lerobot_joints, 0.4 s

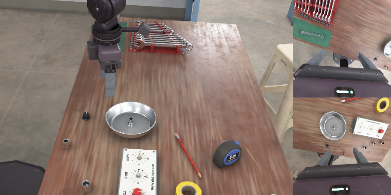R joints -23 130 22 118 -66 28 141, 417 -321 203, -1 -1 -100, 0 -100 1, 73. L joints 116 22 -107 90 -84 24 156, 504 87 221, 0 0 -100, 0 -100 0, 110. Torso joints 749. Camera 297 -1081 738, 23 77 -60, 97 -25 5
{"right_j1.pos": -23.2, "right_j2.pos": 130.1, "right_j3.pos": 22.2, "right_j4.pos": 118.5, "right_j5.pos": -65.7, "right_j6.pos": 28.2, "right_j7.pos": 140.7, "right_grip.pos": 66, "left_j1.pos": 116.1, "left_j2.pos": 22.4, "left_j3.pos": -106.6, "left_j4.pos": 90.4, "left_j5.pos": -83.8, "left_j6.pos": 23.8, "left_j7.pos": 155.8, "left_grip.pos": 100, "t1.pos": 749.4}

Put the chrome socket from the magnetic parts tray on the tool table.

{"right_j1.pos": -43.9, "right_j2.pos": 135.7, "right_j3.pos": 32.3, "right_j4.pos": 108.5, "right_j5.pos": -59.6, "right_j6.pos": 22.7, "right_j7.pos": 144.1, "right_grip.pos": 41, "left_j1.pos": 116.1, "left_j2.pos": 22.5, "left_j3.pos": -106.5, "left_j4.pos": 90.7, "left_j5.pos": -83.8, "left_j6.pos": 23.8, "left_j7.pos": 156.0, "left_grip.pos": 100, "t1.pos": 750.1}
